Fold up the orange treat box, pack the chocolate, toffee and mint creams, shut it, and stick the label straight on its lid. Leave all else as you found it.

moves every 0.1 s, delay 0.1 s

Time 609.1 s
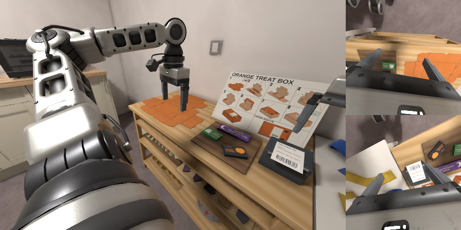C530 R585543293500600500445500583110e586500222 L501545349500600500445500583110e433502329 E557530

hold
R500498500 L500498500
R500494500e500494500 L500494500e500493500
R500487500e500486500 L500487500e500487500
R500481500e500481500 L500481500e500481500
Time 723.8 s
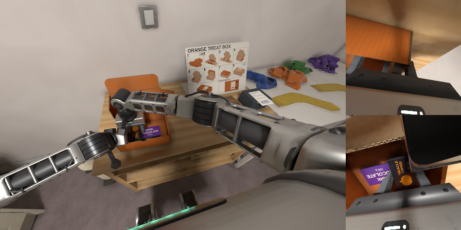C550 R456623325499600498402498478056e526562309 L439620317487582556402499479009e390570242 E485550

hold
hold
R501501502
R500501501500500500500
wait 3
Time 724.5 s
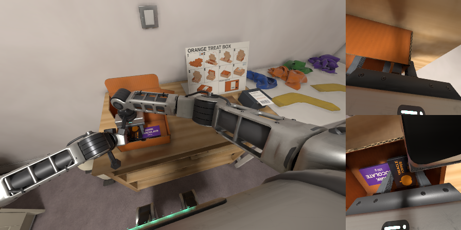C550 R456622325498600498403497477056e526562308 L439620317487582556402500479009e390570242 E485550

hold
R500501501500500500525
hold
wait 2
R501491501501501498500
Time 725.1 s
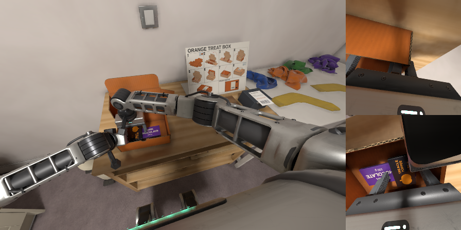C550 R456622325498600498403498477081e527562308 L439620317487582556402500479009e390570242 E485550

R502474502502501498500
R506461502
R515459503
R528465504499497499500
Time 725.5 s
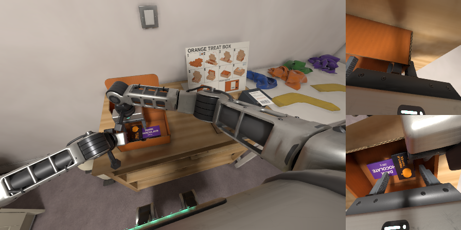C550 R457612325500600500402500478081e528559311 L439620317488582556402500479009e390570242 E485550

R542475507499492499500
R553485512500486500500e552494513
R559494515500480500500e558494509
R562499517499476499500
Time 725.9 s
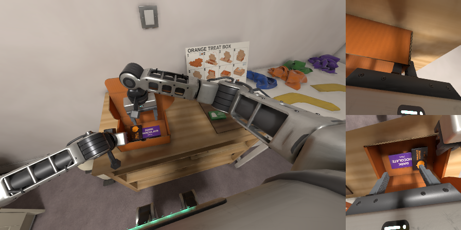C550 R478600329499600501407500464081e551555318 L439620317488582556402500479009e390570241 E485550

R563501517499474499500
R563501517499474500500
R563500517499474500500
R562500517500474499500
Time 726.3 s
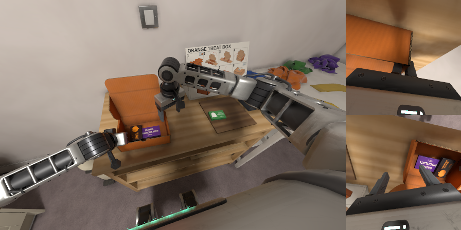C550 R502600336499600500424500435081e571553316 L439620317488582556402500479009e390570241 E485550

R562500517500475499500
R560503518500474499500
R558510519500473499500
R555515519499473500500e531490481
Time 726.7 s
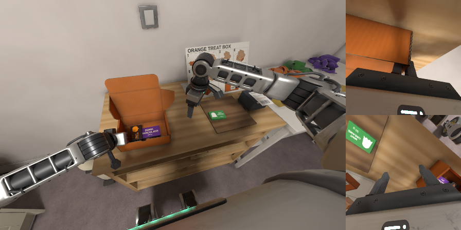C550 R532600344500600501459500409081e596548307 L439620317488582556402500479009e390570241 E485550

R554518520500472500500
R554518521500471500500
R554519520500471499500
R542515515500478499500
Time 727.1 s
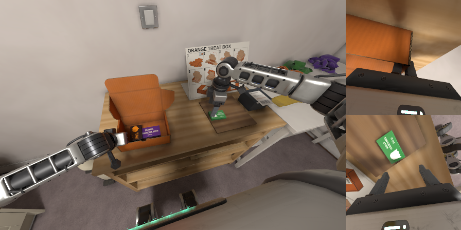C550 R556608352500600499500499400081e605545300 L439620317488582556402500479009e390570241 E485550

R520508507
R504502502501497500500
hold
hold
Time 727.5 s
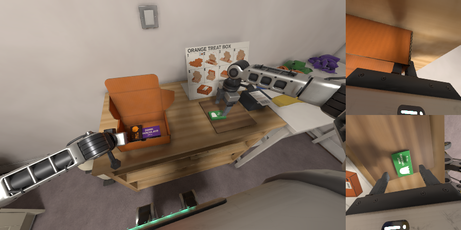C550 R564611355500600500515500401081e607545298 L439620317488582556402500479009e390570241 E485550

R498515501
R498529501
R499531501
R499525500
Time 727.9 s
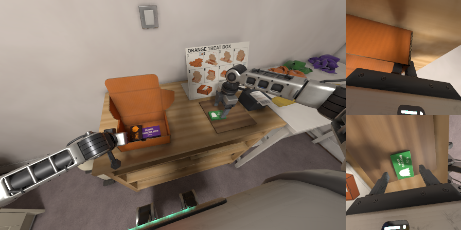C550 R564617355500600500515500401081e605547299 L439620317488582556402500479009e390570241 E485550

R499517500
R500510501
R500505501
hold
